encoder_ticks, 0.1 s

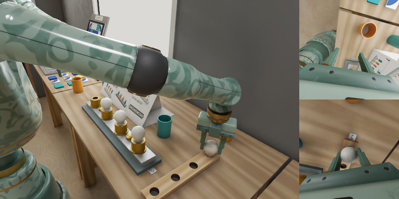R joints 75 35 -95 38 -110 79 -50, 571 -417 855, 0 0 -100, 50 -87 1, 46. L joints 102 69 -123 131 96 -81 -2, 327 294 950, 1 0 -100, 100 -1 1, 61. Torso joints 390. Base. Camera 105 -676 1298, 54 70 -48, 80 -60 2
2896,2451,971,2479,799,2945,1483,46,3205,2827,649,3541,3143,1128,2022,61,390,0,0,2048

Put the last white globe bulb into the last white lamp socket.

2905,2460,967,2496,795,2953,1489,41,3205,2828,649,3541,3143,1128,2022,61,390,0,0,2048
